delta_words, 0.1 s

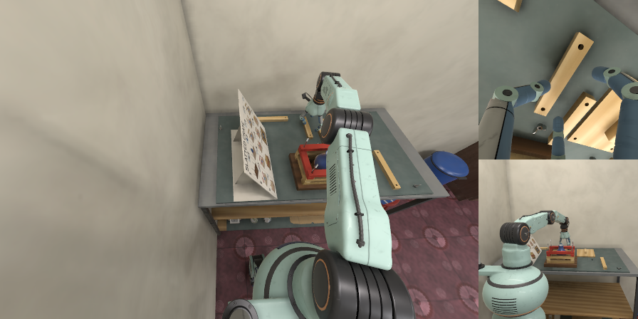R 382 675 677, 4 100 6, 100 -4 1, 75, tips 0 -21 146, 50 29 146, -50 29 146. Base. Camera 737, 0 84 54, 100 0 0

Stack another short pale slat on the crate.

R down 6 away 3 tipaway 1 ccw 1 open 1t500500500i500500500m500500500 B500500500
